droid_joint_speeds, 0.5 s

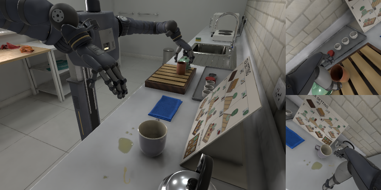R joints 34 123 -31 129 100 -45 26, 388 -412 1125, 0 0 -100, 100 0 0, 96, tips 15 -12 123, 21 106 124, 4 106 125, -13 107 122, -28 104 102. L joints 69 67 -64 127 58 -79 57, 486 256 1025, -3 -1 -100, -100 1 3, 69, tips 15 -4 125, 24 -89 126, 6 -88 126, -10 -40 64, -22 -40 58. Torso joints 716. Base. Camera 681 -808 1364, -35 80 -48, 92 40 0

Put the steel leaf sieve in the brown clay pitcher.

[0.00, 0.00, 0.00, 0.00, 0.00, 0.00, 0.00, 0.00, 0.000, 0.000, 0.000, 0.000, 0.000, 0.000, 0.000, 0.000, 0.000, 0.000, 0.000, 0.000, 0.000, 0.000, 0.000, 0.05, -0.16, 0.01, -0.73, 0.07, 0.24, -0.55, 0.39, 0.000, -0.006, 0.000, 0.000, 0.006, 0.000, 0.000, 0.005, -0.001, 0.000, 0.000, 0.000, 0.000, 0.000, 0.000, 0.000, 0.000, 0.000, 0.000]
